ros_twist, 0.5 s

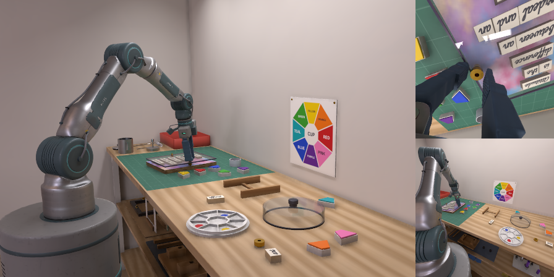R 597 321 56, 15 4 -99, 57 81 12, 33. Base. Camera -107 -1209 414, 45 88 -16, 88 -46 -3

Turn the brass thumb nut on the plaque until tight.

twist: {linear: {x: -0.028, y: 0.002, z: -0.002}, angular: {x: -0.02, y: 0.10, z: 1.93}}
gripper: {position: 0.033}
cmd_vel: {linear: {x: 0.000, y: 0.000}, angular: {z: 0.000}}
